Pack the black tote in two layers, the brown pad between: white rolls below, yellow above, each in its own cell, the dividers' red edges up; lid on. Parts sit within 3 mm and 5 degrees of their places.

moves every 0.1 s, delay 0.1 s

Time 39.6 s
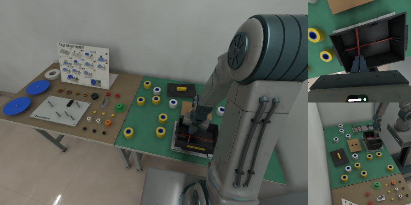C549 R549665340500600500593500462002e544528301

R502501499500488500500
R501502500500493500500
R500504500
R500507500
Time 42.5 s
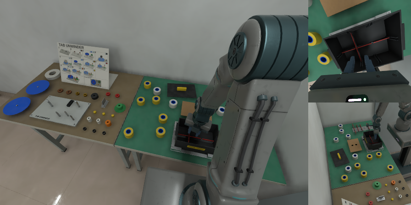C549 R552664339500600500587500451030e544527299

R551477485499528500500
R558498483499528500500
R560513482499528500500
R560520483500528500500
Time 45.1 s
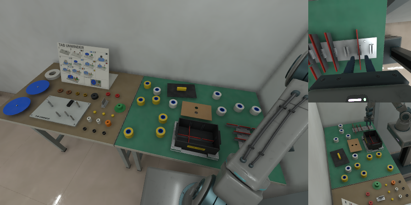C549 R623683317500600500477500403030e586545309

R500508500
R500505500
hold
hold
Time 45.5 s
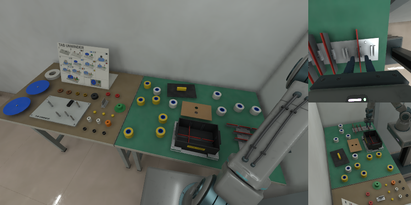C549 R623687317500600500477500403030e589547310

R500500500
R500500500500500500470
hold
hold
hold
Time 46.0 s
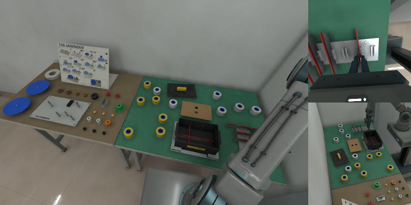C549 R623687317500600500477500403003e589547310

hold
hold
R500491500500499500500
R500480500500497500500
R497469501500491500500
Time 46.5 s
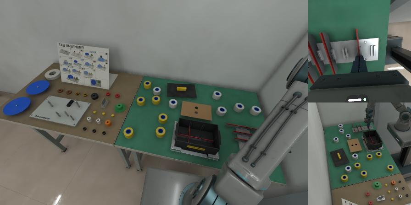C549 R623686317500600500478500403002e588547309

R493463502500484500500
R483459506500477500500
R472460510500473500500
R461467513500471500500
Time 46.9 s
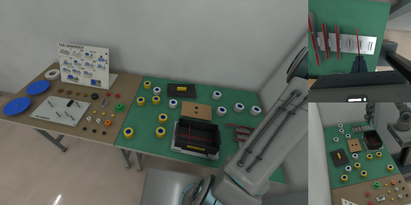C549 R619670318500600501500501400002e577536303

R455475515500471500500
R451482516499470501500
R450487517499470501500
R451491518500472500500
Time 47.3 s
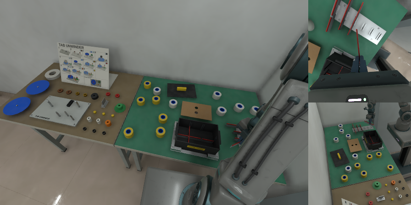C549 R601659324500600500543500410002e562527294

R452493516500473500500
R457495514500476500500
R462498513500479501500
R468500512501482501500
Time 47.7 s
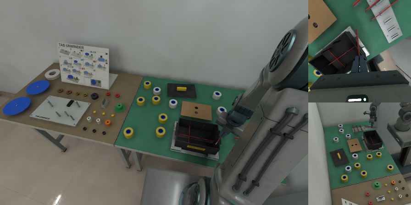C549 R581655331501600500575499434002e553524290

R473503509500485501500
R479507507500488500500
R485510506500491500500
R491510503500494500500
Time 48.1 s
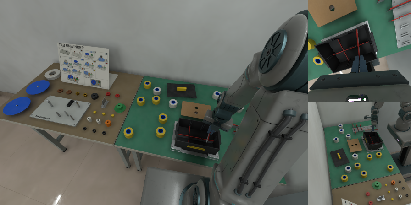C549 R569657336500600500589500454002e550524292

R496508501
hold
R500501500
hold
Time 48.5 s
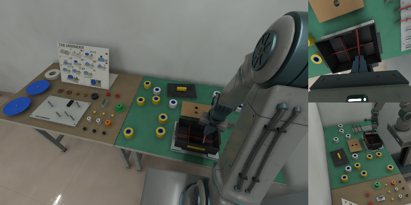C549 R566660336500600500591500459002e550526295

hold
hold
R500505499500499500500
R500510499
R500512499
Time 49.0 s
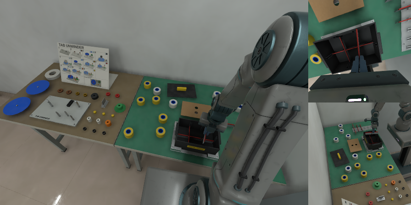C549 R566662336500600500591500459002e551526296

R500511500500499500500
R500507500501494500500
R501503499501490500500
R502501499500487500500
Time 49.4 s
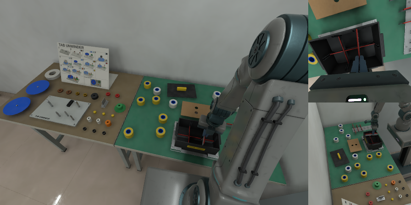C549 R566666336500600501594500465002e552528299

R502501499500488500500
R501502500500493500500
R500504500500497500500
R500508500
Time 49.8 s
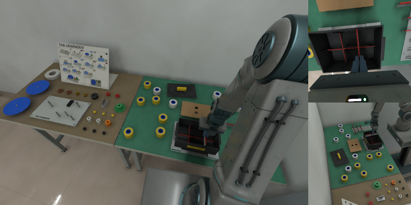C549 R567666336500600501598500478002e554528300

R500512500
R500518499
R500522500
R500525500
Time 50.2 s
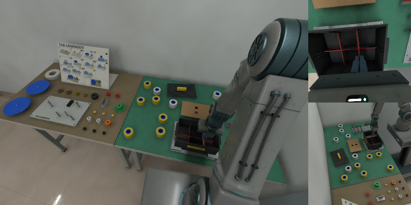C549 R567673336500600501598500478002e556531305

R500525500
R500522500
R500519500
R500515500
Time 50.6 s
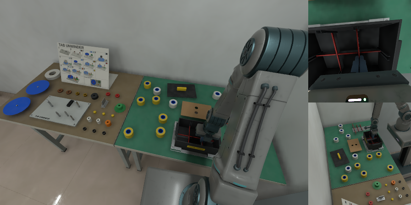C549 R567683336500600500598500478002e559538315

R500510500
R500505500
hold
hold
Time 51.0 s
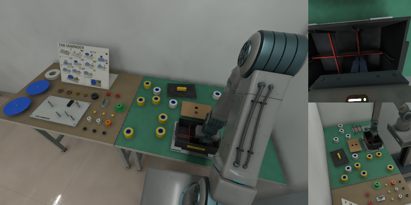C549 R567686336500600501598500478002e561541319

R500500500500500500500
hold
hold
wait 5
R500500500500500500512
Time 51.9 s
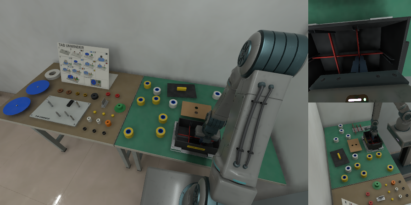C549 R567686336500600501598500478002e561541318

hold
hold
hold
R500498500
R500491500499500501500
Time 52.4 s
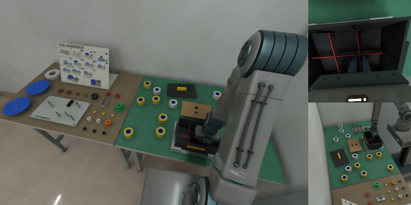C549 R567686336500600501598500478014e561541318

R500481500499500501513
R500468502
R498456505
R496448511
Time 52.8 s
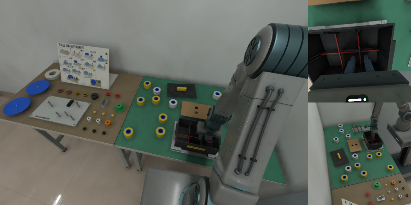C549 R566675336499600501598501478027e558535311

R493446519
R487455533499500500500
R482471546
R478493554
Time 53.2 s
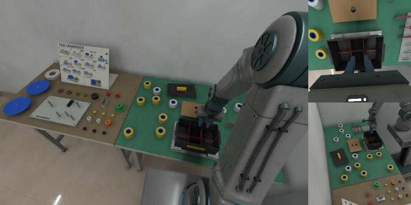C549 R562654348500600500598501478027e550526296

R477511557
R477520557
R477523556500501500500
R477523555
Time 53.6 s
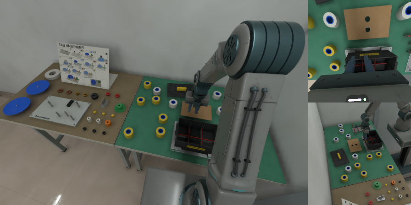C549 R553659371500600499598500478027e547533310

R478523554
R479523550
R481522544
R484521538
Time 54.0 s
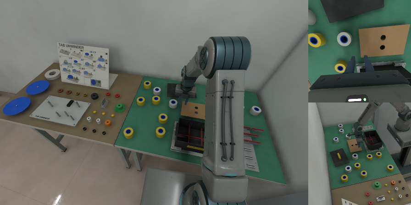C549 R544668394500600499597500478027e542548328

R488520531
R491519523500500501500
R493517517
R496513510
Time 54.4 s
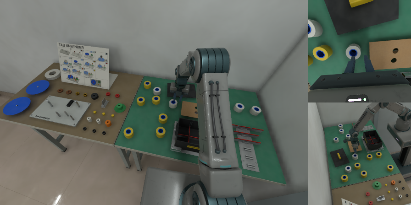C549 R539677406499600498597500478027e540560339

R498509504
R500504501
hold
hold
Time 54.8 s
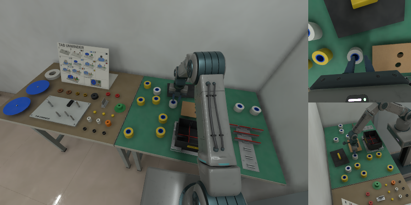C549 R538680408499600499597500478027e539565341

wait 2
R501501498501500499500
R501503497
R500507498
R500510499
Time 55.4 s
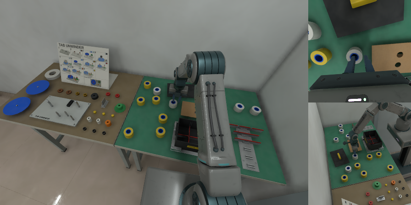C549 R538680407500600500597500478027e539564341

R500510500
R500508500
hold
R500502500
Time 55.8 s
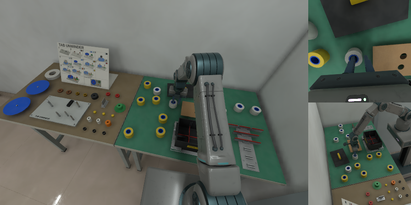C549 R538684407500600500597500478027e539566343

R500500500500500500497
R500500500500500500496
hold
R500500500500500500497
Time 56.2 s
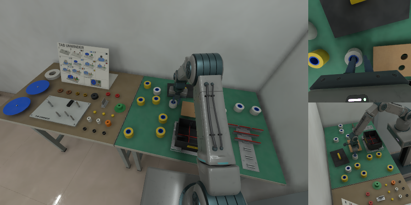C549 R538685407500600500597500478023e539567343

hold
R500500500500500500497
hold
hold
R500500500500500500496
R500500500500500500509
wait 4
R500490500
R500479499
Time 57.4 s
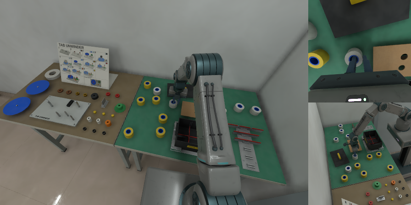C549 R538685407500600500597500478020e539567343

R500468498
R501461494
R502458479
R503461463
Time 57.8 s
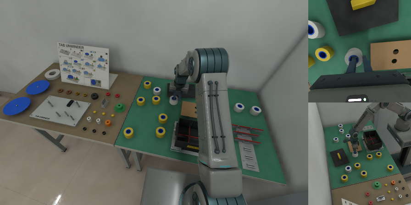C549 R538672406500600500597500478020e539559337

R504469450
R505478444
R506485441
R506488440
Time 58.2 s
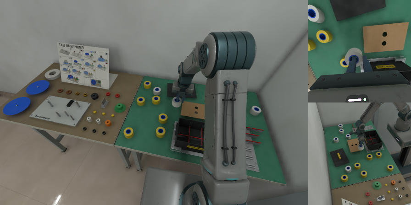C549 R540659387500600500597500478020e540541321

R505490440
R505491441
R505493446
R505496451
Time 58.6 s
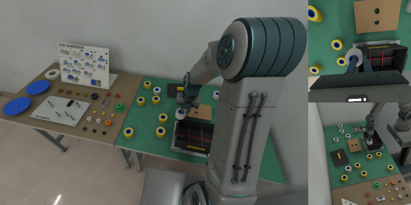C549 R542654361500600500597500478020e541529303

R504499458
R504503464
R503507473
R502510481500500500500
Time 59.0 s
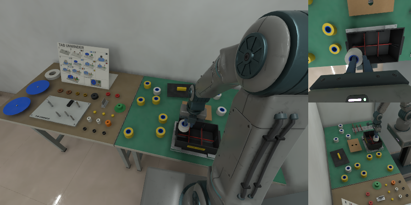C549 R544654342500600500597500477020e542524291

R501510489
R500509495
R500505499
hold
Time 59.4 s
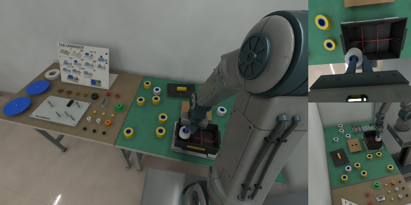C549 R544658336500600500597500477020e542524291

hold
hold
hold
R500506500
R500514500
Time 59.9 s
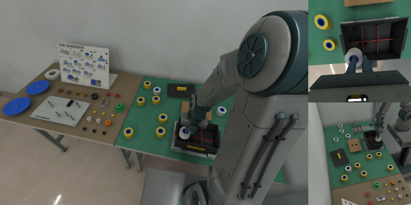C549 R544659336500600500597500477020e542524292

R500521500
R500526499
R500528499
R500528500
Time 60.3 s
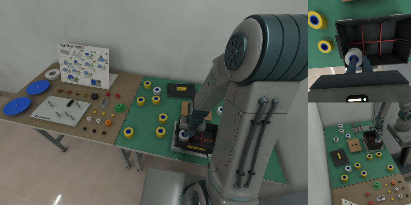C549 R544669336500600500597500478020e542528301

R500526500
R500522500
R500517499
R500514499
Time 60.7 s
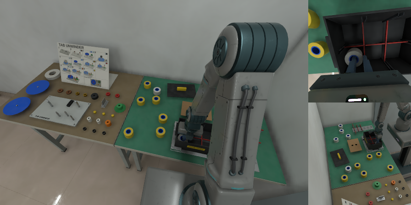C549 R544679336500600500597500477020e543535313

R500510500
R500506500
R500503500
hold
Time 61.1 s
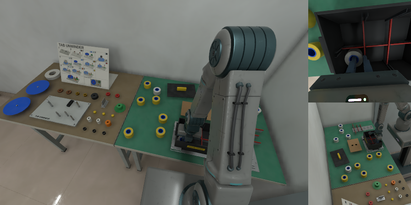C549 R544683336500600500597500478020e543538318

hold
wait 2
R500502500500500500510
R500502500500500500503
R501502500
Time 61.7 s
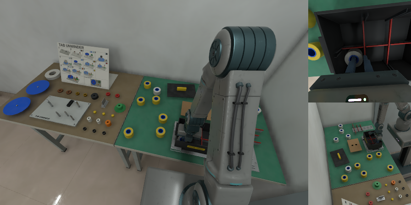C549 R544683336500600500597500478030e543538318

R500502500
R500502500
hold
R500497500
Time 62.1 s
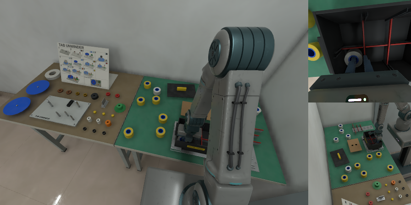C549 R544683336500600500597500477023e543539318

R500492500500500500504
R500485500
R501478500
R502469501
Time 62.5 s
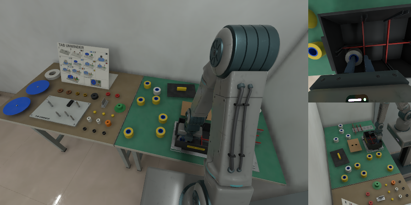C549 R544680336500600500597500477027e543536315

R505460503
R511453507
R519451512
R530459520
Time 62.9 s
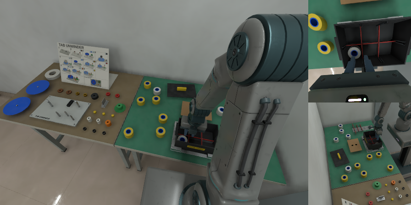C549 R547664338500600501597500478027e544527298

R540471527
R547489532
R550503534
R550511534
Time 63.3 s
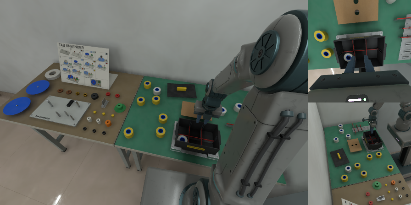C549 R562651348500600500597500478027e549525293

R550514533
R550515532
R550515533
R549514533
